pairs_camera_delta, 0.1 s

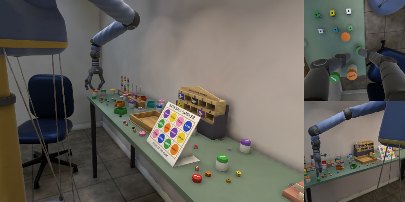R -449 -107 1683, -4 97 26, -94 5 -34, 41, tips 0 -20 177, 15 18 178, -15 68 178. Base. Camera 442, 4 -97 -26

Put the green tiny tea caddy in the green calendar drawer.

position x=-3 y=+8 z=+0 rotation rx=-0.2 ry=+3.1 rz=+0.9 grip=-5 thumb thumb_x=+0 thumb_y=-1 thumb_z=+0 index index_x=+0 index_y=+0 index_z=+0 middle middle_x=+0 middle_y=-12 middle_z=+0 | base forward=+0 left=+0 turn_left=+0.0
